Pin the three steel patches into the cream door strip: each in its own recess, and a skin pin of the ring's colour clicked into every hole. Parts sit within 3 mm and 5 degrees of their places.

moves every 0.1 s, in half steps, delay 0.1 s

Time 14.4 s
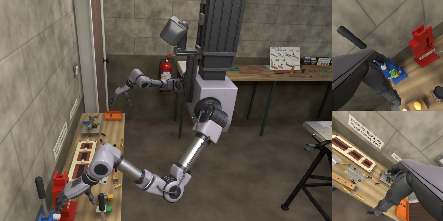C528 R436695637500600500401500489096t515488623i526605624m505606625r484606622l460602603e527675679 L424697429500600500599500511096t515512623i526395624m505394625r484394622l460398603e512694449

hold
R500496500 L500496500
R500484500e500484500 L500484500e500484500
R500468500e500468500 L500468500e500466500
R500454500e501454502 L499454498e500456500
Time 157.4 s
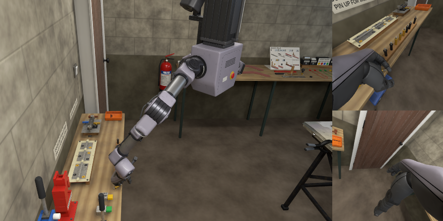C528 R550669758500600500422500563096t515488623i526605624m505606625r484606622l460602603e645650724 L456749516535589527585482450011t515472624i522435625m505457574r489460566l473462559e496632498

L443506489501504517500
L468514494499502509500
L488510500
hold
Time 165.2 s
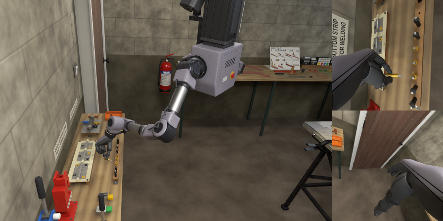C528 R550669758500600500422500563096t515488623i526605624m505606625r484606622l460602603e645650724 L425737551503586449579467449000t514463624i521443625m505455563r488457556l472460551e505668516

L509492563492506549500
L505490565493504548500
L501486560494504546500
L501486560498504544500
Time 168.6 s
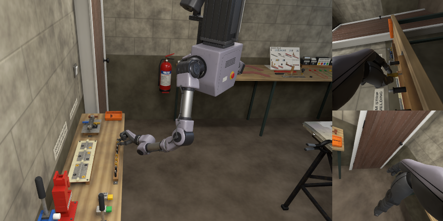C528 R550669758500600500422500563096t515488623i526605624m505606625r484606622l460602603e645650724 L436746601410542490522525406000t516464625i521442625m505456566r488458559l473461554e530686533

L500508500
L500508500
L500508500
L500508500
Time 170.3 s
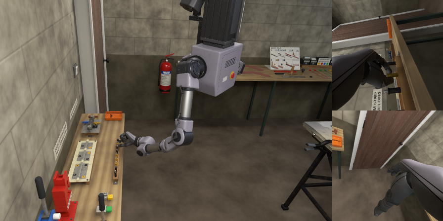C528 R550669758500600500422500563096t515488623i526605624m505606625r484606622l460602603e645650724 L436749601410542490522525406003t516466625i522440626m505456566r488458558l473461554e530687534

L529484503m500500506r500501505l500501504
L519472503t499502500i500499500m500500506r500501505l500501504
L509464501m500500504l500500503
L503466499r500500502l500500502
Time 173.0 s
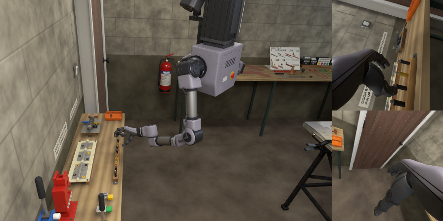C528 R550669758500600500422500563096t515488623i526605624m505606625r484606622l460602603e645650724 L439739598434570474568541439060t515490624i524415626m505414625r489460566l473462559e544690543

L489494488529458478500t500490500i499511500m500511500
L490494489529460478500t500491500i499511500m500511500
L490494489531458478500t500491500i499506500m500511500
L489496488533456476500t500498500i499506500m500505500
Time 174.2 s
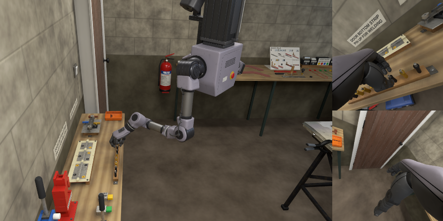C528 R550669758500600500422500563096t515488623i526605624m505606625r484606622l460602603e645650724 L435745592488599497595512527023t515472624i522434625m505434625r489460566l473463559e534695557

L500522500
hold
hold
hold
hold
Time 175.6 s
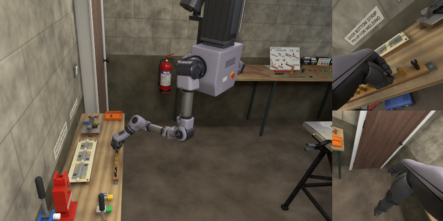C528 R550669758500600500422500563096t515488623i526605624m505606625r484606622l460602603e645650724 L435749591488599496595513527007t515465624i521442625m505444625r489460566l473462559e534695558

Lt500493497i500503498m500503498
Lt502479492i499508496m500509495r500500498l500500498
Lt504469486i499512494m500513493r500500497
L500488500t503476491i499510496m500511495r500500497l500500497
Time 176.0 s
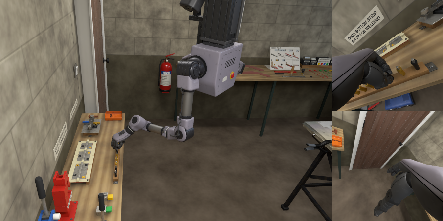C528 R550669758500600500422500563096t515488623i526605624m505606625r484606622l460602603e645650724 L435749591488599496595513527004t515464624i521445625m505445625r489460565l473462559e534695558

L500466500t503477490i499511495m500511494r500500497
L478456493i499512495m500512494r500500497l500500498
L445462481t503477490r500500497l500500498
L416476471t503476489i499513495m500513493r500499497l500500498
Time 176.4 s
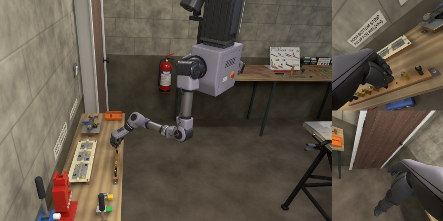C528 R550669758500600500422500563096t515488623i526605624m505606625r484606622l460602603e645650724 L432743590488599497595513527002t516462624i521444625m505445625r489460561l473462555e533694556

L403488465r500499497l500499498
L403494465t503474488i499515494m500514492l500499498
L413496469t503471486i499517493m500515491r500499498l500499498
L413498472t504470485i499517492m500516491l500499498
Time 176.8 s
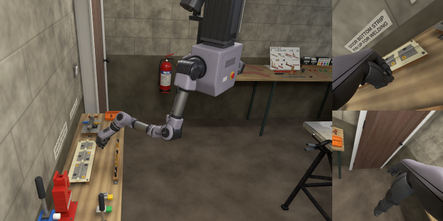C528 R550669758500600500422500563096t515488623i526605624m505606625r484606622l460602603e645650724 L414740584488599497595512527002t516461623i521444625m505445625r488459558l473462553e515691552

L407498468r500499499
L402496464r500499499l500499499
L399496465
L418504472
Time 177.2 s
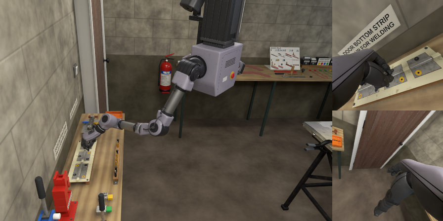C528 R550669758500600500422500563096t515488623i526605624m505606625r484606622l460602603e645650724 L394740577488599497595512527001t515461624i521444625m505445625r488458556l472461551e499686554

L449520483
L477524492
L496514499
hold
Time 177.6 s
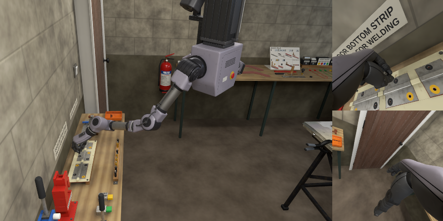C528 R550669758500600500422500563096t515488623i526605624m505606625r484606622l460602603e645650724 L381743572488599497595512527001t515461624i521444625m505445625r488457556l472460551e488682560

hold
hold
hold
L500502500500498500500
L500506500
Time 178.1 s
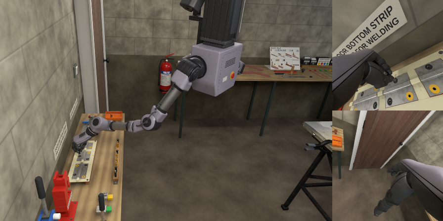C528 R550669758500600500422500563096t515488623i526605624m505606625r484606622l460602603e645650724 L381743573488599496595513527001t515461624i521444625m505445625r488457556l472460551e488682560

L500510500
L500510500
L500508500
L500510500
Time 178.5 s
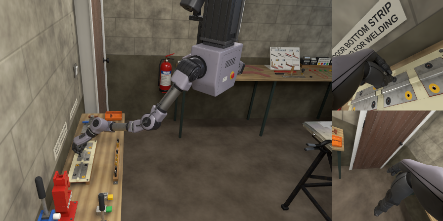C528 R550669758500600500422500563096t515488623i526605624m505606625r484606622l460602603e645650724 L381745572488599496595512528001t515461624i521444625m505445625r488457556l472460551e488682561

L502510501
L504514501
L504514501
hold
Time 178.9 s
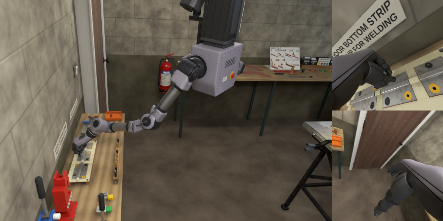C528 R550669758500600500422500563096t515488623i526605624m505606625r484606622l460602603e645650724 L381746573488599496595513528001t515461623i521444625m505445625r488457556l472460551e488682562

hold
hold
L506512499
L507518500
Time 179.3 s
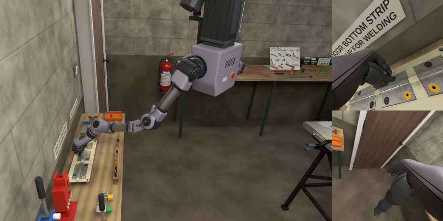C528 R550669758500600500422500563096t515488623i526605624m505606625r484606622l460602603e645650724 L381747573488599496595513528001t515461623i521444625m505445625r488457556l472460551e488682562

L510522499
L513526499499500497500
L514530497t503471486
L516534498t504470485i499517493
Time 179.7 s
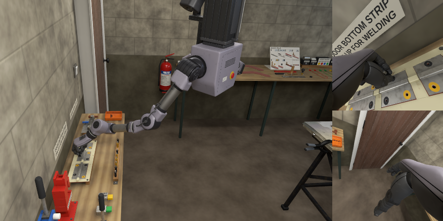C528 R550669758500600500422500563096t515488623i526605624m505606625r484606622l460602603e645650724 L381748572487599496595514528001t516460623i521444625m505445625r488457556l472460551e488682562

hold
hold
hold
L510518499
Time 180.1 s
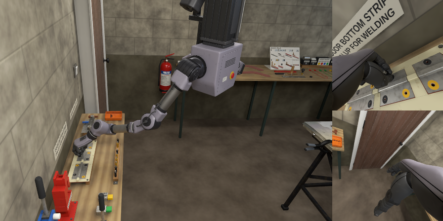C528 R550669758500600500422500563096t515488623i526605624m505606625r484606622l460602603e645650724 L382749572487599496595514528001t516460623i521443625m505445625r488457556l472460551e488683563

L507514500
L504508501
L502504501
L499498502
L497494501
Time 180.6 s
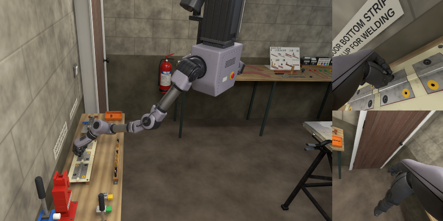C528 R550669758500600500422500563096t515488623i526605624m505606625r484606622l460602603e645650724 L382749572488599496595513528001t516460623i521443625m505445625r488457556l472460551e488682563

L496494502
hold
hold
L497496501t501485494i499509497m500508496
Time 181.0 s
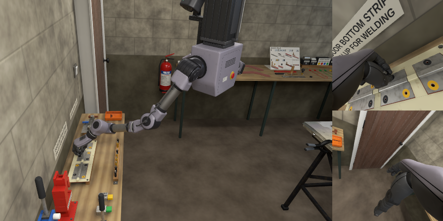C528 R550669758500600500422500563096t515488623i526605624m505606625r484606622l460602603e645650724 L382748573489599496595512528001t516460623i521443625m505445625r488457556l472460551e487682563

L497498501t500500499i500501500m500501500
Lt500501500i500499500m500499500
hold
L499500502t500499500i500499500m500499500
Lt500499500i500499500m500499500
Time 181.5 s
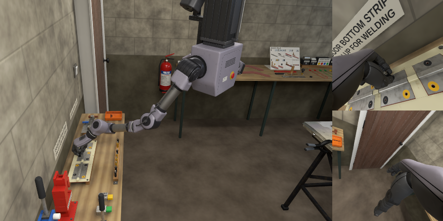C528 R550669758500600500422500563096t515488623i526605624m505606625r484606622l460602603e645650724 L381748573488599496595512528006t516463624i521441626m505443626r488457556l472460551e487682563

L502498501t500503499i500495499m500495499
L502492501t500508500i501492500m500489499r500502505l500501504
L500476500t500510500i501494500m500489499r500503506l501502505
L504462498t499506501m500495500r500502508l501502506
L523458494l500501504
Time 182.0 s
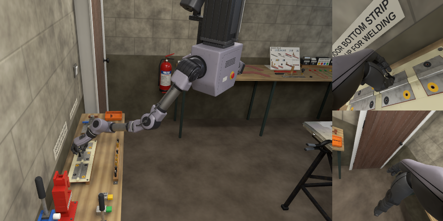C528 R550669758500600500422500563096t515488623i526605624m505606625r484606622l460602603e645650724 L381747573488599496595512528018t516468623i522435625m505435625r488459558l473461553e488682562

L547462490m500502501r500500504l500500503
L574480486m500501500l500500502
L590496483m500501500
L599504481
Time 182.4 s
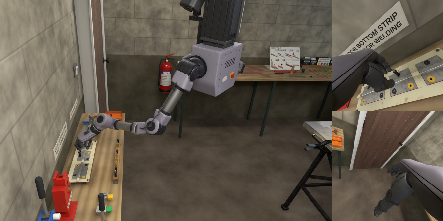C528 R550669758500600500422500563096t515488623i526605624m505606625r484606622l460602603e645650724 L391738571488599496595513528024t515472624i522434625m505433626r489460566l473462559e496684550

L596504481
L590502483
L586502482
L590504483
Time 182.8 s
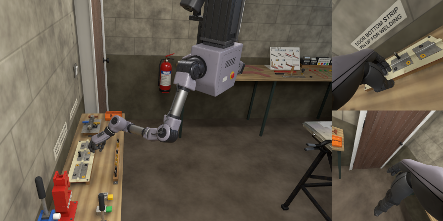C528 R550669758500600500422500563096t515488623i526605624m505606625r484606622l460602603e645650724 L411738567488599496595513528024t515472624i522434625m505434625r489460566l473463559e512684535

L596506481502500501500
L593510482
L580518483
L549528491
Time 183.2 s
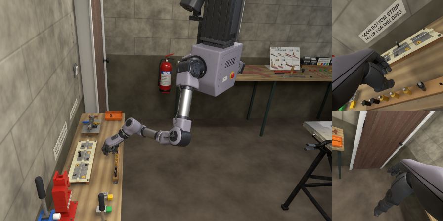C528 R550669758500600500422500563096t515488623i526605624m505606625r484606622l460602603e645650724 L432739563487599496595513528024t515472624i522434625m505434625r489460566l473463559e527681524

L519536496
L504540501
L500536500
L500522500
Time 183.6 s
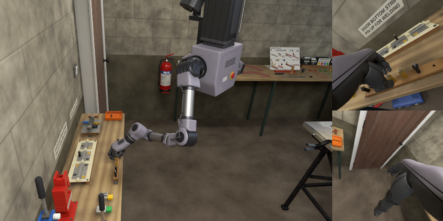C528 R550669758500600500422500563096t515488623i526605624m505606625r484606622l460602603e645650724 L438746562487599497595513528024t515472624i522434625m505434625r489460566l473463559e534682525

L500508500
hold
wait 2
Lt500497500i500504500m500503500
Lt500495500i499505500m500505500
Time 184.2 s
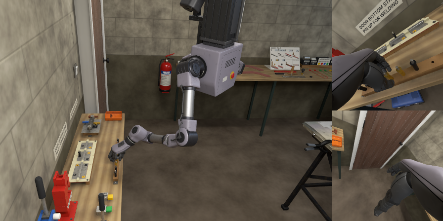C528 R550669758500600500422500563096t515488623i526605624m505606625r484606622l460602603e645650724 L439749562488599497595513528024t515472624i522434625m505434625r489460566l473463559e534683527

Li499506500m500505500
Lt500496500i499506500m500505500
Lt500496500i499506500m500505500
Lt500496500i499506500m500505500
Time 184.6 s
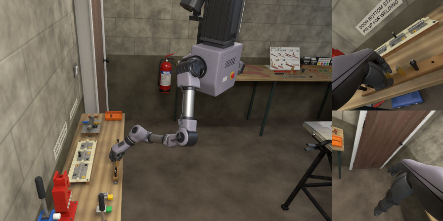C528 R550669758500600500422500563096t515488623i526605624m505606625r484606622l460602603e645650724 L439749562488599497595513528013t515468624i522440626m505439625r489460566l473463559e534683527

Lt500496500i499506500m500505500
Lt500501500i499506500m500503500
Lt501488496i499507497m500506497r500500499l500500499
Lt503474489i499512494m500511494r500500497l500500498
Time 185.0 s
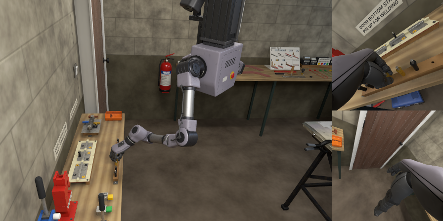C528 R550669758500600500422500563096t515488623i526605624m505606625r484606622l460602603e645650724 L438749562488599497595513528006t515466625i521446626m505444626r489460566l473463559e534683527

Lt504472488i499511494m500510494l500500497
Lt503476490i499509496r500500497
L500488500i499510496m500513494r500500497l500500498
L498466499l500500498
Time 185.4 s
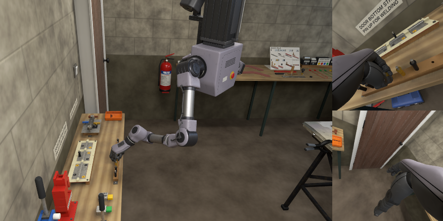C528 R550669758500600500422500563096t515488623i526605624m505606625r484606622l460602603e645650724 L439749562488599497595513528001t515462623i521448625m505444625r489460563l473463557e534683527

L479456496m500513493r500500497l500500498
L447464489
L416476486r500499497l500499498
L398488481
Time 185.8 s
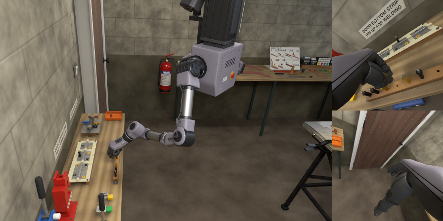C528 R550669758500600500422500563096t515488623i526605624m505606625r484606622l460602603e645650724 L433742561488599497595513528001t515462623i521448625m505444625r489460559l473463554e528680522

L401494480t503476490i499511495m500514493r500499498l500499498
L408496483t504473488i499513494m500515492r500499499
L413498484t504470485i499514493m500517490r500499499l500499499
L406498484t504468484i499515493m500518490r500498499l500499499
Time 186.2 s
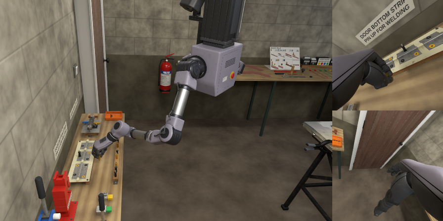C528 R550669758500600500422500563096t515488623i526605624m505606625r484606622l460602603e645650724 L412740557488599497595512528001t515462624i521449625m505444625r488459557l473461552e512679526

L401496480
L398496481i499513494l500499499
L417504484
L451520492i499510495m500520488
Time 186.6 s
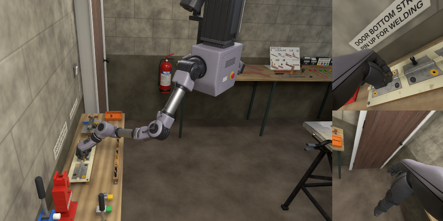C528 R550669758500600500422500563096t515488623i526605624m505606625r484606622l460602603e645650724 L390740553488599497595512528000t514461623i521451624m505443626r488457556l472460551e496679536

L479526496
hold
Lt505472487i499509496m500519489
L502502501t505479491i500505498m500516491
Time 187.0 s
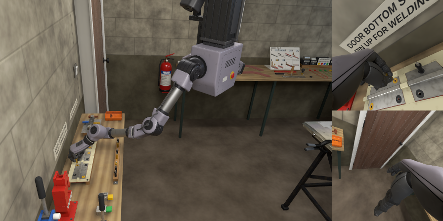C528 R550669758500600500422500563096t515488623i526605624m505606625r484606622l460602603e645650724 L383743551488599497595512528000t514461623i521451624m505443626r488457556l472460551e491679544

hold
L500500500
hold
hold
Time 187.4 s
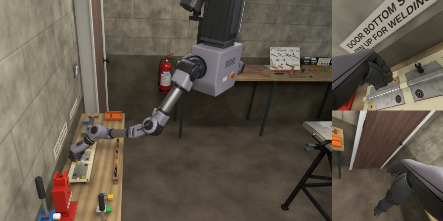C528 R550669758500600500422500563096t515488623i526605624m505606625r484606622l460602603e645650724 L383743551488599497595513528000t515461623i521451624m505443626r488457556l472460551e491679544

hold
L499502502497500498500
L498506503489500495500
L498508506489500495500
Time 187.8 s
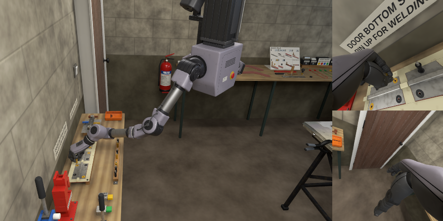C528 R550669758500600500422500563096t515488623i526605624m505606625r484606622l460602603e645650724 L383743551488599496595512528000t515461623i521451624m505443626r488457556l472460551e490679544

L499510504494502498500
L500510500
L500508500
L500510500
